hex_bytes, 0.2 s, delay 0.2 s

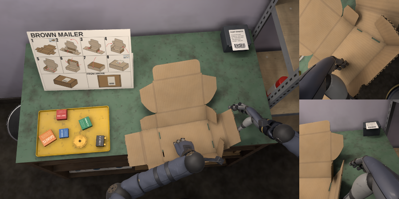R 357 1182 363, -69 72 -4, 5 10 99, 96, tips 14 -16 121, 21 104 125, 4 106 125, -12 105 122, -27 101 104. L 154 1235 211, -9 96 -25, 3 -25 -97, 96, tips 15 9 123, 21 -106 124, 4 -107 125, -13 -107 122, -28 -104 102. Base. Camera 1266, 0 93 36, 100 0 0

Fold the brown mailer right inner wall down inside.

88D9758B095F9068410008118178178008008008008008008008008008127F38028008008008008008000008008008008008008007F48047FA800800800800800800800800800
